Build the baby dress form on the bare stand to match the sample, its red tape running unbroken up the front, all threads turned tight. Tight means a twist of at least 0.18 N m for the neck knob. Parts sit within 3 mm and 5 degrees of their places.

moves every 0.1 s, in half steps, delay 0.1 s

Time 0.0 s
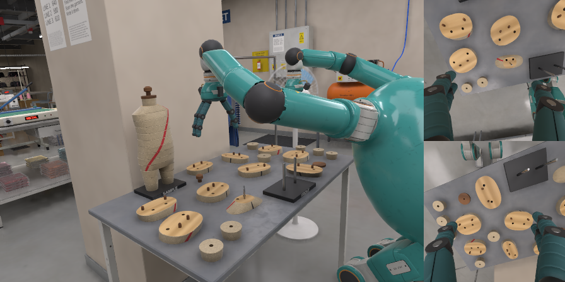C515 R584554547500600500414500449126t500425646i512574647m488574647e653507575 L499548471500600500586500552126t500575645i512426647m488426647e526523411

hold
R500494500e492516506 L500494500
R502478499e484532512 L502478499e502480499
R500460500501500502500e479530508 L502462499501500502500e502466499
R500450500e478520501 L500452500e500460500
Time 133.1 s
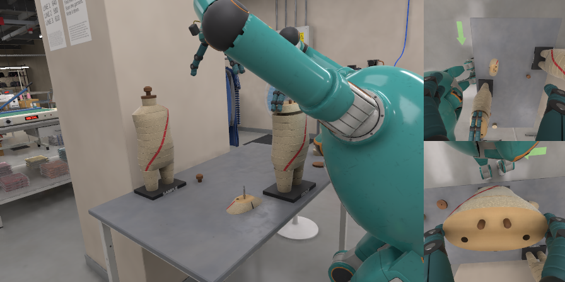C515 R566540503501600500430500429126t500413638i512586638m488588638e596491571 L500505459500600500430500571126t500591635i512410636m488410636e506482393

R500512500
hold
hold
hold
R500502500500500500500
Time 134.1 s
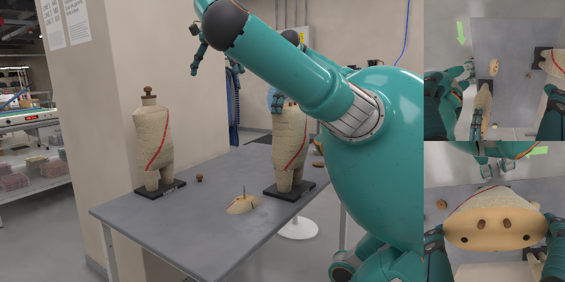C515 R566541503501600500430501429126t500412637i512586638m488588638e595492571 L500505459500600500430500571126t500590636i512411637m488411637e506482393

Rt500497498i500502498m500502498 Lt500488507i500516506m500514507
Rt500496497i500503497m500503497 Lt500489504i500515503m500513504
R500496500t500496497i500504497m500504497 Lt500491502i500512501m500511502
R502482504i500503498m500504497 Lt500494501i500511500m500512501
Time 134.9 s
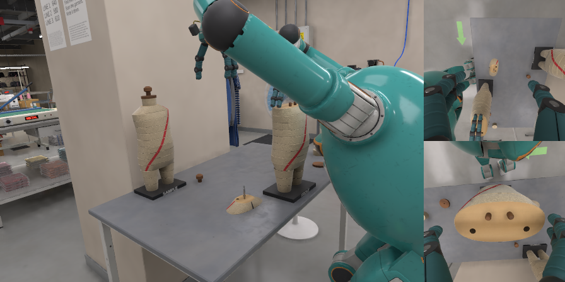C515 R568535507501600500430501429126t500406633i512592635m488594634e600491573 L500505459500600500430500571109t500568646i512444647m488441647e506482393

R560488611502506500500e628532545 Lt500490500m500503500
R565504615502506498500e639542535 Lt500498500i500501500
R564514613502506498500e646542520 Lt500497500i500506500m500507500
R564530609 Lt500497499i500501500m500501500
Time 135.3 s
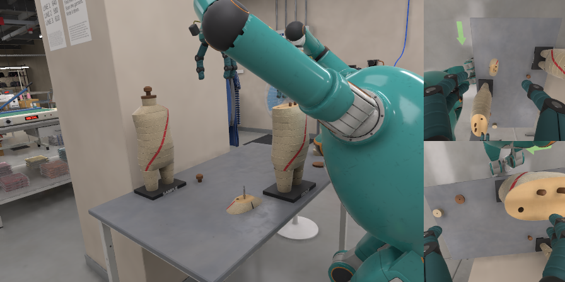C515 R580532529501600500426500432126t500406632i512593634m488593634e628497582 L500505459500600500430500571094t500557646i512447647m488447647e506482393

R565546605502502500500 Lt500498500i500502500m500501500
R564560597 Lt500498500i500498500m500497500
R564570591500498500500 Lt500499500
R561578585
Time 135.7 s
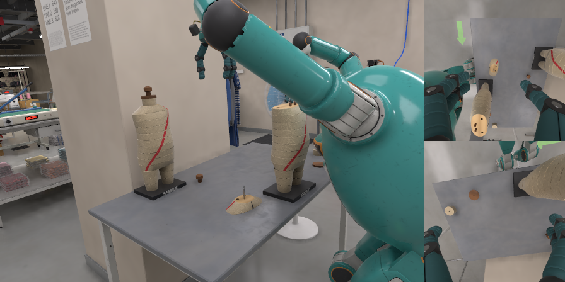C515 R594541552501600499425500434126t500406632i512593634m488593634e660506579 L500505459500600500430500571090t500555646i512449647m488449647e506482393

R559582583502496500500e596516442
R558586581e576514446
R556588580502496500500e561512452
R558588579
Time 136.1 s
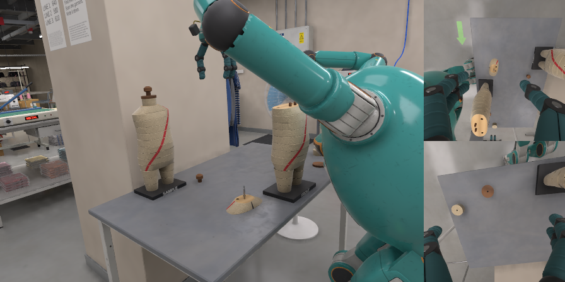C515 R606556568501600499426500432126t500406632i512593634m488593634e681509567 L500505459500600500430500571089t500554646i512448647m488447647e506482393

R556590580502498502500
R556590580502496502500
R556592578
R554592576502498500500e499504504
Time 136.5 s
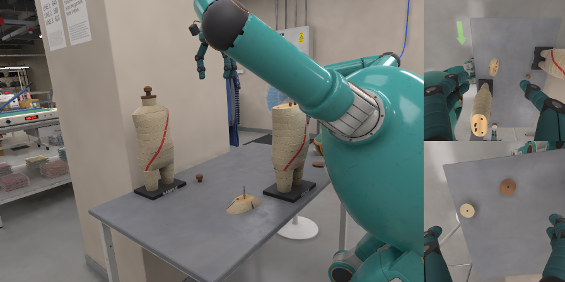C515 R620578586500600499428500430126t500406632i512593634m488593634e688509559 L500505459500600500430500571089t500554646i512448647m488447647e506482393

R551594574502496500500e490510515
R542592563
R532586548
R520564530
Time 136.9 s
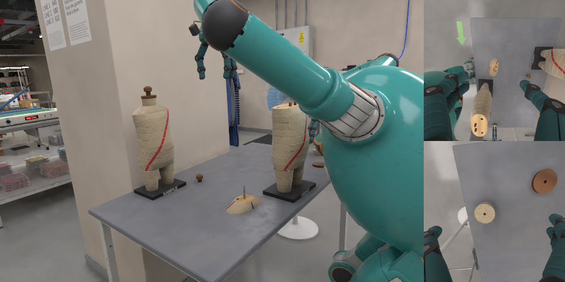C515 R631598601501600499430500429126t500406632i512593634m488593634e687510562 L500505459500600500430500571089t500554646i512448647m488447647e506482393

R510544515
R503522506
R500508502
hold
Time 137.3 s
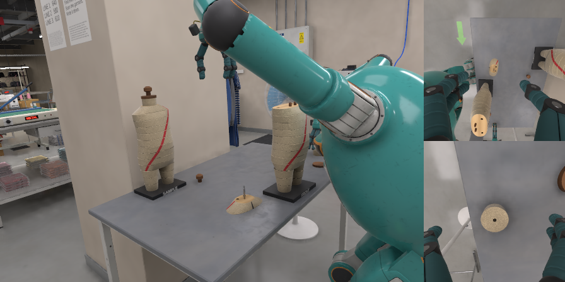C515 R635608606501600499430500429126t500406632i512593634m488593634e683510565 L500505459500600500430500571089t500554646i512448647m488447647e506482393

R498500500
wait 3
Rt500504505i500496504m500496504
Rt500511508i500489506m500489506
Ri500489506m500489506
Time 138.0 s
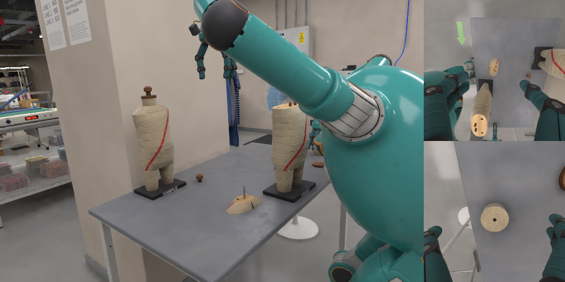C515 R634608606501600500430500429126t500406633i512593635m488593634e683510566 L500505459500600500430500571089t500554646i512448647m488447647e506482393

Rt500510507i500489506m500489506
Rt500508504i500488505m500488505
Rt500505503i500488505m500488505
Rt500502501i500488504m500488504
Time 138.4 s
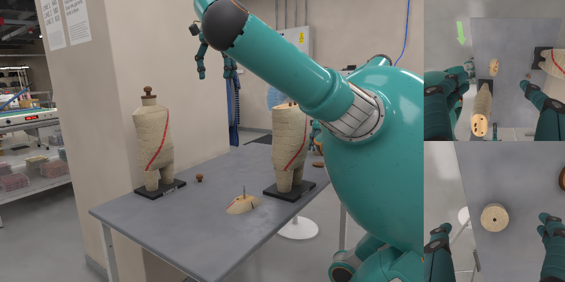C515 R634608606501600500430500429126t500417641i512581641m488582641e683510566 L500505459500600500430500571089t500554646i512448647m488447647e506482393

Rt500502501i500488504m500488504
Rt500501500i500488503m500488503
Rt500502501i500488503m500488503
Rt500504502i500490502m500489502
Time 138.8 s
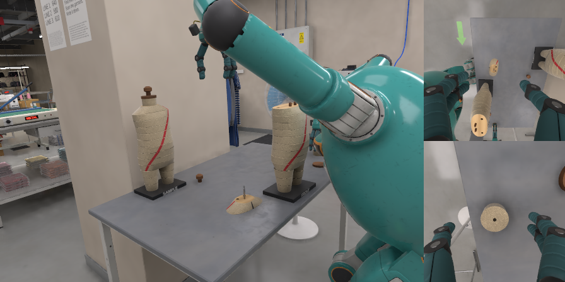C515 R634608606501600500430500429126t500422644i512565647m488565647e683510566 L500505459500600500430500571089t500554646i512448647m488447647e506482393

Rt500505502i500492501m500491501
Rt500508501i500502498m500501498
R500502500i500502498m500501498
Rt500506500i500501498m500500499
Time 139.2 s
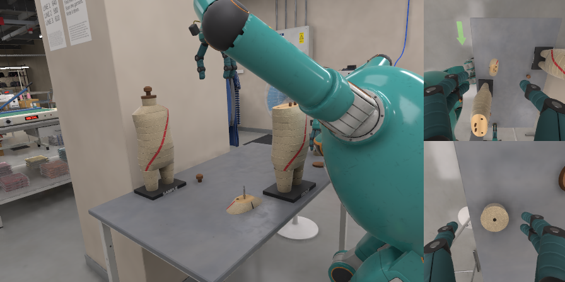C515 R634608606501600500430500429110t500427645i512555648m488554648e683510566 L500505459500600500430500571089t500554646i512448647m488447647e506482393

R500504500t500507500i500498499m500496500
R500506500t500508500i500496500m500495500
R500508500t500508500i500495500
R500508500t500506500i500495500m500496500
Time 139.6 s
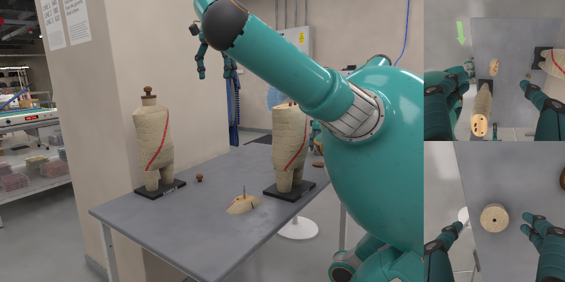C515 R634609606501600500430500429101t500436646i512556647m488553647e683510566 L500505459500600500430500571089t500554646i512448647m488447647e506482393

R500508500500498500500t500505500i500495500m500495500
R500508500t500504500i500495500m500495500
R500508500t500505500i500495500m500495500
R500508498t500505500i500495500m500495500
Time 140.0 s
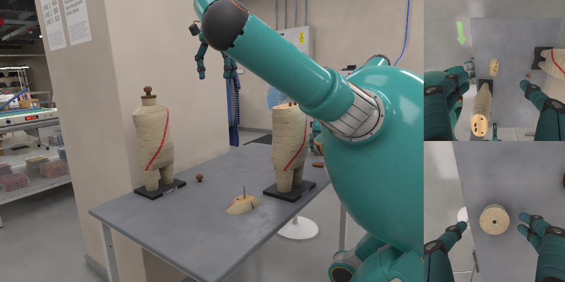C515 R634611606501600500430500428089t500443645i512550647m488548647e682510567 L500505459500600500430500571089t500554646i512448647m488447647e506482393

R502508498t500505500i500495500m500495500
R500508500t500505500i500495500m500495500
R500508500t500505500i500495500m500495500
R500508500t500505500i500495500m500495500
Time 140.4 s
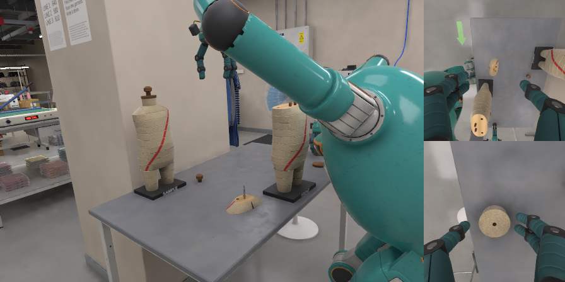C515 R634613606501600500430500428078t500449645i512544647m488543647e681510567 L500505459500600500430500571089t500554646i512448647m488447647e506482393

R500508500t500505500i500495500m500495500
R500506500t500504500i500495500m500495500
R500506500t500504500i500495500m500495500
R500506500t500505500i500495500m500495500
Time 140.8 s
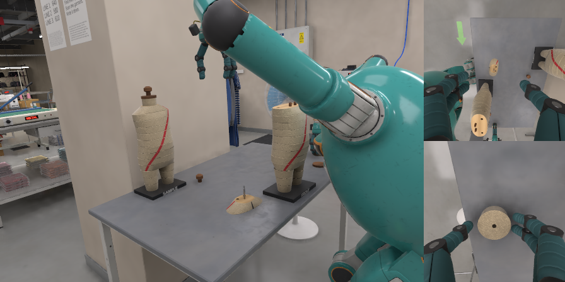C515 R634614606501600500430500428066t500454645i512539647m488537647e680511568 L500505459500600500430500571089t500554646i512448647m488447647e506482393

R500506500t500505500i500495500m500495500
R500504500t500505500i500495500m500495500
R500504500t500505500i500495500m500495500
Rt500505500i500495500m500495500
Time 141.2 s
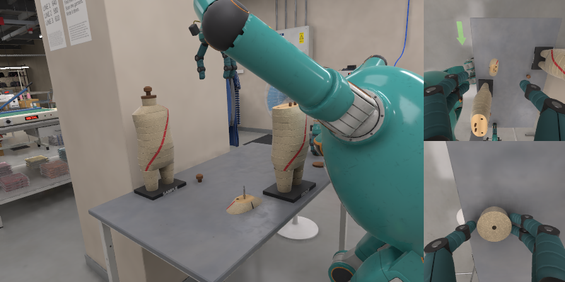C515 R634615606501600500430500428056t500460645i512533647m488532647e680511569 L500505459500600500430500571089t500554646i512448647m488447647e506482393

R500502500t500505500i500495500m500495500
Rt500501500i500495500m500499500
Rt500503499i500498499m500497499
Rt500509498i500494498m500493498
Rt500516497i500490497m500488497
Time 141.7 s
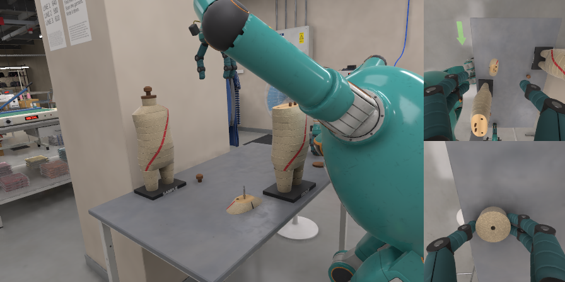C515 R634616606501600500430500428049t500463646i512529647m488529647e679511569 L500505459500600500430500571089t500554646i512448647m488447647e506482393

Rt500518496i500488497m500487497
Ri500487497m500487497
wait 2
R500498500m500487497
R496482497e513504490
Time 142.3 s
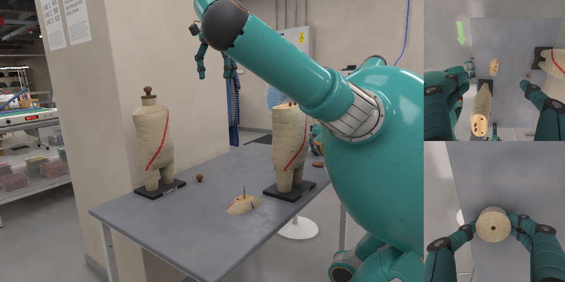C515 R634616606501600500430500428046t500465645i512528646m488528646e679511569 L500505459500600500430500571089t500554646i512448647m488447647e506482393

R484464488
R454456467
R425456445
R403466429
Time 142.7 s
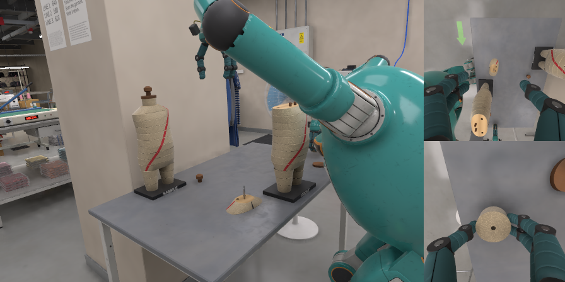C515 R627608601500600500430500428046t500465645i512528646m488527646e682511567 L500505459500600500430500571089t500554646i512448647m488447647e506482393

R396476424
R392482421
R392486421
R390488421
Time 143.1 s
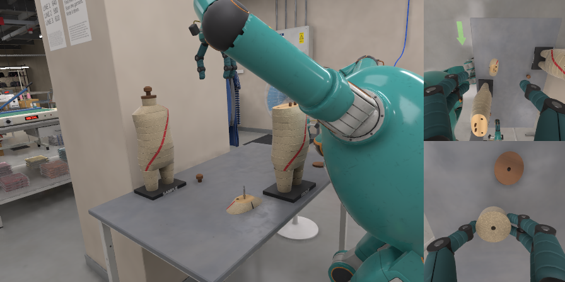C515 R605603584501600500430501428046t500465645i512528646m488527646e673511574 L500505459500600500430500571089t500554646i512448647m488447647e506482393

R390488421
R391486421e386506542
R392486421
R391486421
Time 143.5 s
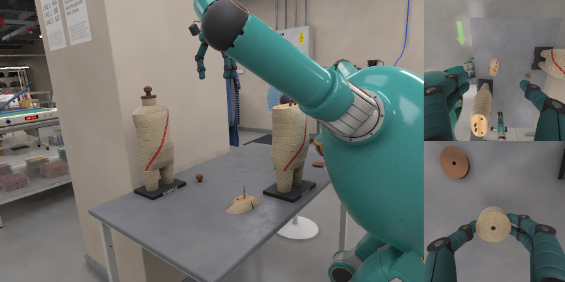C515 R582600568501600500431501428046t500465645i512528646m488527646e651513584 L500505459500600500430500571089t500554646i512448647m488447647e506482393

R393490418
R392488421498498502500
R398488426e373498485
R438492451
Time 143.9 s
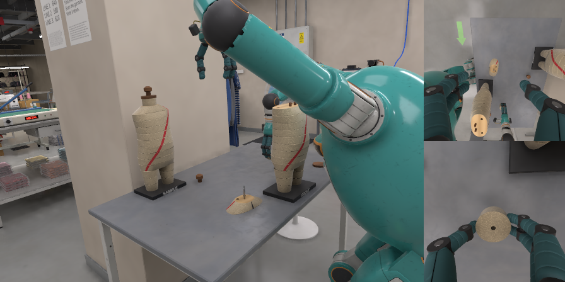C515 R559598550501600500431500428046t500465645i512528646m488527646e622513587 L500505459500600500430500571089t500554646i512448647m488447647e506482393

hold
R500500500
hold
R493500495
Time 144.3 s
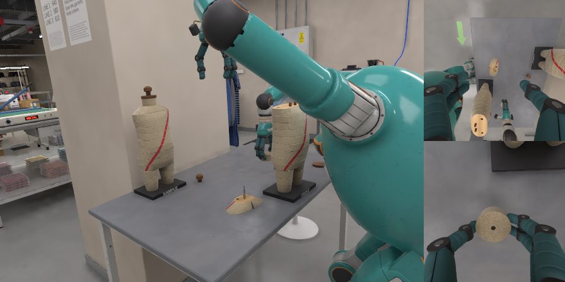C515 R553597546500600500431500428046t500465645i512528646m488527646e611513585 L500505459500600500430500571089t500554646i512448647m488447647e506482393

R457496465
R417490434
R400486412e379502450
R405486403e382498438
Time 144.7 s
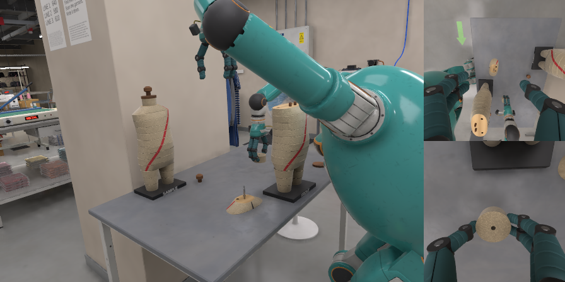C515 R542596537501600500431500428046t500465645i512528646m488527646e601514582 L500505459500600500430500571089t500554646i512448647m488447647e506482393

R417486395e391498431
R428486388500498502500e402500423
R439488383e409500416
R445486380500498500500e419500411
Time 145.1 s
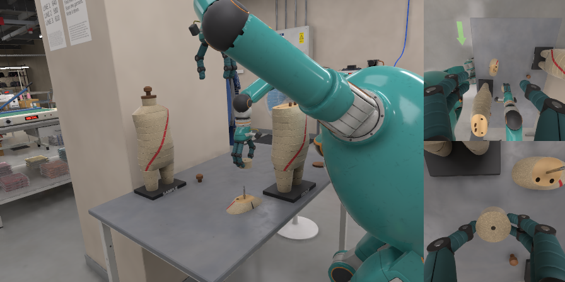C515 R524593514501600500432501427046t500465645i512528646m488527646e577514567 L500505459500600500430500571089t500554646i512448647m488447647e506482393

R452488389500496500500e431504414
R460490402e446504422
R471494429e465502442
R482494452
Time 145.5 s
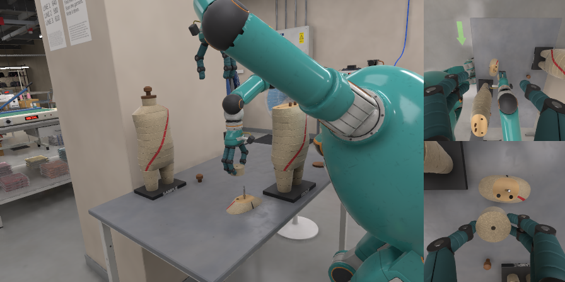C515 R515591491501600500433501426046t500465645i512528646m488527646e561514549 L500505459500600500430500571089t500554646i512448647m488447647e506482393

R491498477
hold
hold
hold
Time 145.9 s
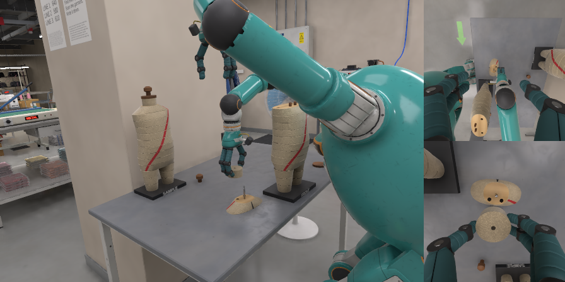C515 R513591487501600500433501426046t500465645i512528646m488527646e558514543 L500505459500600500430500571089t500554646i512448647m488447647e506482393

hold
B499498504
B497492513
R502500500 B495483526
B493476538
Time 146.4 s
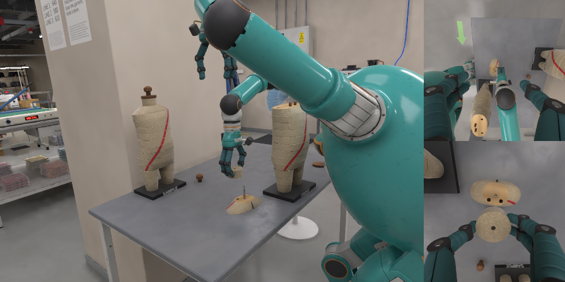C515 R513591486501600500434501425046t500465645i512528646m488527646e558514543 L500505458500600500429500570089t500554646i512448647m488447647e508482392

B492471545
B492470546
B493473543
B494479534
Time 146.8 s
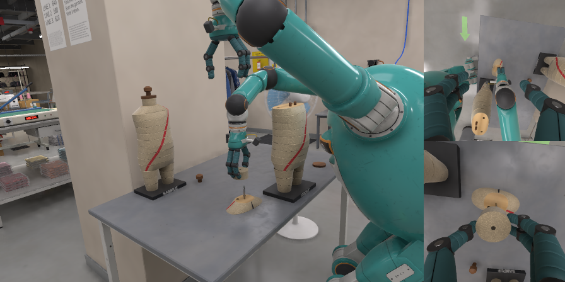C515 R518591481501600500444501417046t500465645i512528646m488527646e555514544 L509505452500600500421500561089t500554646i512448647m488447647e524482387

B496487521
hold
hold
hold
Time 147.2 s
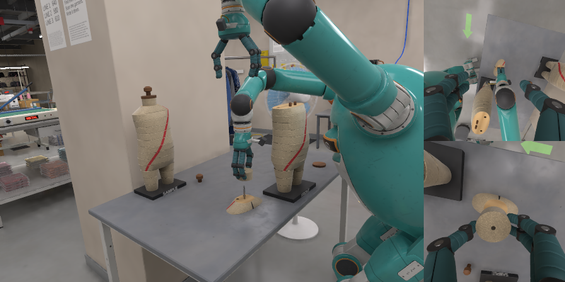C515 R521591479500600500450500413046t500465645i512528646m488527646e553514543 L514505449500600500417500555089t500554646i512448647m488447647e533482385

hold
hold
hold
hold
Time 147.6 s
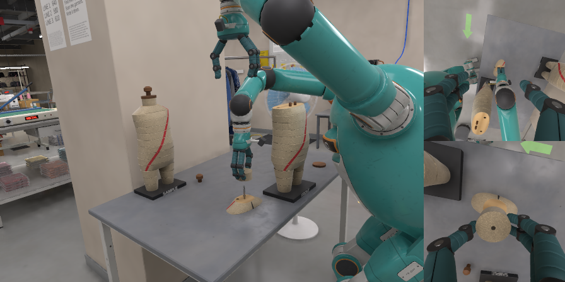C515 R520591479501600500450500414046t500465645i512528646m488527646e553514543 L513505449500600500417500555089t500554646i512448647m488447647e532482385

R498512498
R498524498
R498530500
R496526500
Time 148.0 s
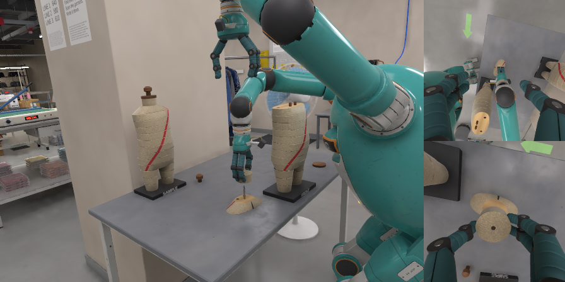C515 R520593478501600500450501414046t500465645i512528646m488527646e553516543 L513505449500600500417500555089t500554646i512448647m488447647e533482385

R498524500
R500524500
R500530500
R500538500
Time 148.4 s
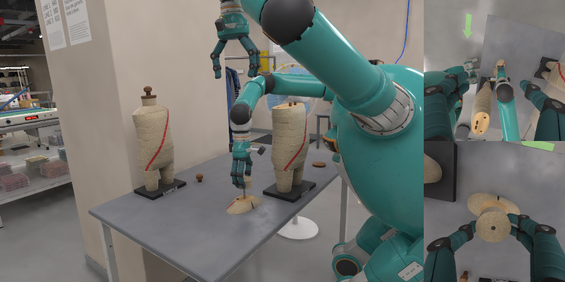C515 R520599478501600500450501414046t500465645i512528646m488527646e552519542 L513505449500600500417500555089t500554646i512448647m488447647e533482385

R500544500
R500544500e497520494
R500534500
R500522500
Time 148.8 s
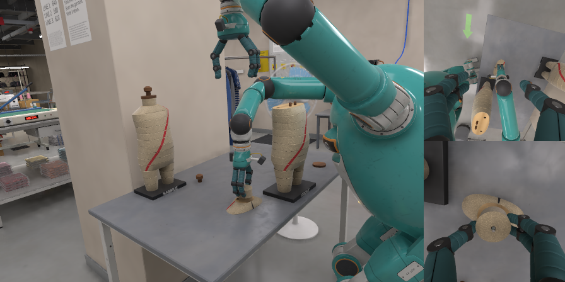C515 R520608479501600500450501414046t500465645i512528646m488527646e551524541 L513505449500600500417500555089t500554646i512448647m488447647e533482385

hold
hold
R500504500
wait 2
R500502500t500509499i500494499m500493499
R500500500t500499500i500499500m500499500
Rt500498500i500501500m500501500
